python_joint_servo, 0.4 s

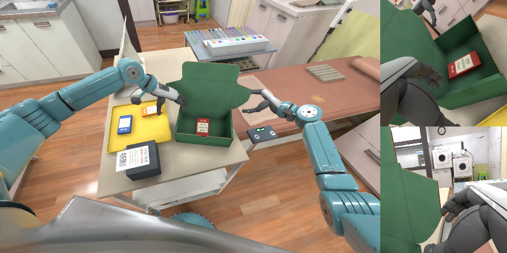R joints 41 20 -17 69 88 -49 -12, 625 -126 119, 3 82 -57, 94 17 29, 53, tips 15 13 124, 21 81 125, 4 81 126. L joints 63 46 -58 94 82 -63 -26, 526 178 110, 0 0 -100, -45 89 0, 88, tips 15 5 124, 21 -98 125, 4 -98 125. Torso joints 288. Base. Head 12 54. Camera 147 15 553, 57 12 -81, 21 -98 0
right.servo_j([0.709, 0.355, -0.300, 1.212, 1.529, -0.863, -0.206])
right.gripper.move(0.053)
right.move_thumb(0.015, 0.013, 0.124)
right.move_index(0.021, 0.081, 0.125)
right.move_middle(0.004, 0.081, 0.126)
left.servo_j([1.095, 0.795, -1.016, 1.647, 1.424, -1.093, -0.447])
left.gripper.move(0.088)
left.move_thumb(0.015, 0.005, 0.124)
left.move_index(0.021, -0.098, 0.125)
left.move_middle(0.004, -0.098, 0.125)
torso.move(0.288)
base.move(0.000, 0.000, 0.000)
head.move(0.208, 0.944)

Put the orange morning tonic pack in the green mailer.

right.servo_j([0.709, 0.355, -0.300, 1.211, 1.529, -0.863, -0.207])
right.gripper.move(0.052)
right.move_thumb(0.015, 0.014, 0.124)
right.move_middle(0.004, 0.080, 0.126)
left.servo_j([1.056, 0.842, -1.004, 1.691, 1.216, -1.021, -0.088])
left.gripper.move(0.087)
left.move_thumb(0.015, 0.005, 0.125)
